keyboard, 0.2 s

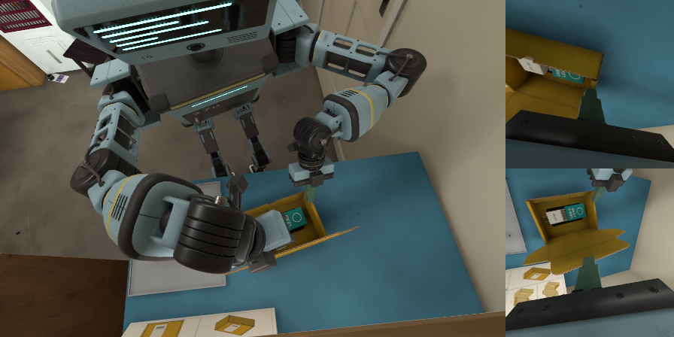R 6 481 45, 39 92 4, 86 -38 34, 0. L 106 707 194, 4 85 -53, 96 11 26, 0. Base. Camera 798, -8 92 38, 100 9 0

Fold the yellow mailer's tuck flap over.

R> d3 f1 s8 L> d1 f1
